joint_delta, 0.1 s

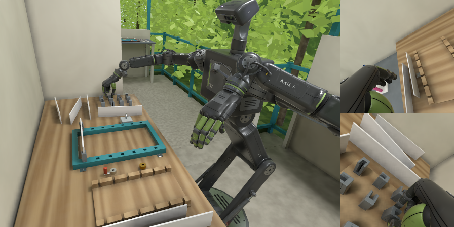R joints 52 76 -61 69 93 -43 -14, 504 -578 894, 0 -1 -100, 100 0 0, 6, tips 15 32 125, 15 62 126, 6 43 74, -10 40 66, -22 39 60. L joints 106 89 -78 139 78 -92 62, 349 338 1106, -1 1 -100, -97 -25 1, 96, tips 15 12 123, 21 -106 124, 4 -106 125, -13 -107 122, -28 -104 102. Torso joints 437. Base. Camera 687 793 1434, -38 -82 -43, -92 39 7

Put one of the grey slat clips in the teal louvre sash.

R500500500500500500500494t501507497i501494497m500500498r500500498l501500497 B500500500
